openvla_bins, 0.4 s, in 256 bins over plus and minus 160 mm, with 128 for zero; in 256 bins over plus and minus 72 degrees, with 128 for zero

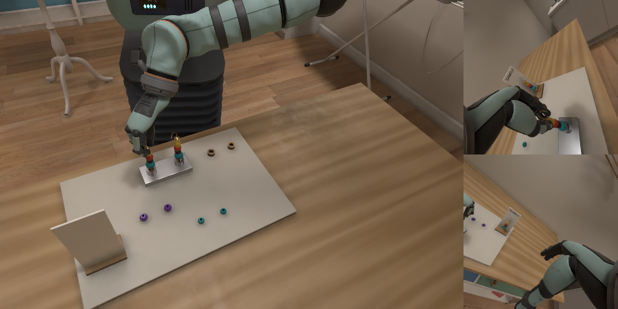R -427 -160 444, -8 64 76, 13 76 -63, 81, tips 13 -10 103, 18 89 104, 3 90 105. L -169 -17 578, -8 65 76, 38 -68 62, 6, tips 13 -28 105, 21 -45 106, 5 -48 105. Camera 1401, 8 -65 -76

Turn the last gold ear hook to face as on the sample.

128 128 128 128 128 128 255 128 128 128 128 128 128 128 128 128 128 125 124 131 108 105 0 128 124 127 128 128 128 128 128 128
